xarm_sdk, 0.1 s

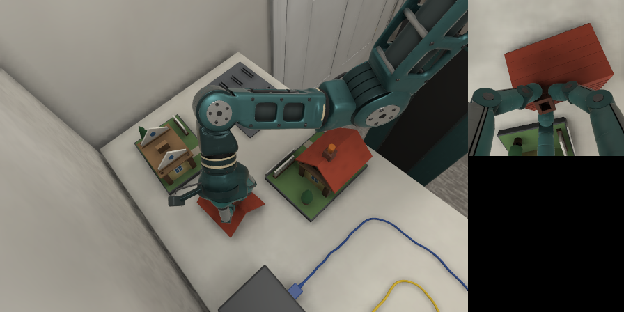R 450 -94 896, 0 0 -100, -62 -78 1, 15, tips 0 -14 150, 11 6 151, -18 10 152. Base. Camera 493 116 1464, -17 -46 -87, -83 55 -13
arm.set_servo_cartesian([449.8, -93.7, 895.7, 179.7, -0.1, -38.4])
arm.set_gripper_position(87)
arm.move_thumb(0.0, -14.5, 150.4)
arm.move_index(10.7, 6.2, 150.6)
arm.move_middle(-18.0, 10.4, 152.3)
base.move(0.0, 0.0, 0.0)

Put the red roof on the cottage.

arm.set_servo_cartesian([449.9, -93.8, 901.7, 179.7, -0.1, -38.5])
arm.set_gripper_position(1)
arm.move_thumb(0.0, 4.5, 140.4)
arm.move_index(-11.4, -6.3, 134.4)
arm.move_middle(11.0, -6.6, 132.3)
base.move(0.1, 0.0, 0.0)
